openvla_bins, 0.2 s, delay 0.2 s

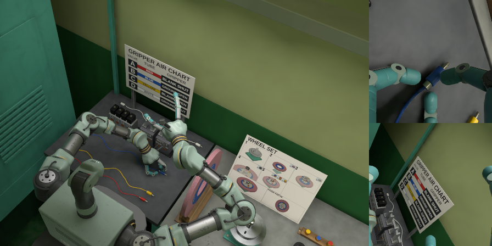R -68 -46 1394, -31 -71 64, 95 -26 16, 142, tips 0 -82 147, 71 41 147, -71 41 147. L -126 257 1892, 46 77 45, 74 -5 -67, 29, tips 0 22 133, 20 -11 133, -19 -11 133. Base. Camera 1637, 9 -63 -77

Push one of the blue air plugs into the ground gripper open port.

128 128 128 128 128 128 255 128 128 128 128 128 128 128 128 128 128 128 128 128 128 128 50 128 128 128 127 128 128 128 128 128 128 128 128
